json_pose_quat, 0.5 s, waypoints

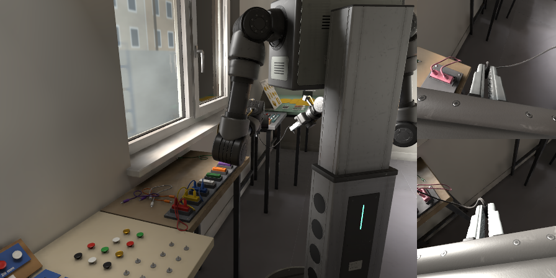R 423 -97 893, 71 29 -65, 40 -92 2, 8. L 422 95 893, 69 -33 -64, -43 -90 0, 8. Base. Camera -821 603 1235, 94 -21 -27, -22 -97 -2
{"right": {"position": [0.423, -0.097, 0.893], "rotation": [0.076, -0.887, -0.188, -0.414], "gripper": 0.008}, "left": {"position": [0.422, 0.095, 0.893], "rotation": [0.094, 0.884, -0.198, 0.412], "gripper": 0.008}, "base": [0.000, 0.000, 0.000]}

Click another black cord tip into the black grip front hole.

{"right": {"position": [0.463, 0.067, 0.860], "rotation": [0.232, -0.755, -0.336, -0.514], "gripper": 0.000}, "left": {"position": [0.424, 0.178, 0.847], "rotation": [-0.043, 0.824, 0.003, 0.565], "gripper": 0.000}}
